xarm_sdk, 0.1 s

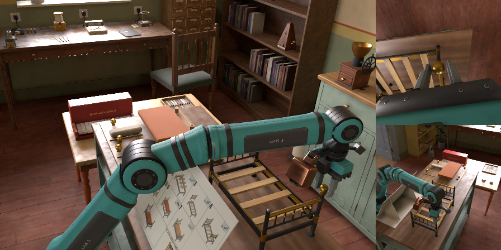R 847 -392 195, 0 0 -100, -7 -100 0, 36. Base. Camera 13 -867 889, 49 72 -49, 83 -55 3
arm.set_servo_cartesian([847.2, -391.9, 195.1, 179.9, 0.1, -3.9])
arm.set_gripper_position(276)
base.move(0.0, 0.0, 0.0)

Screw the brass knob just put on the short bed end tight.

arm.set_servo_cartesian([847.7, -391.0, 194.2, 180.0, 0.1, -0.4])
arm.set_gripper_position(315)
base.move(0.0, 0.1, 0.0)
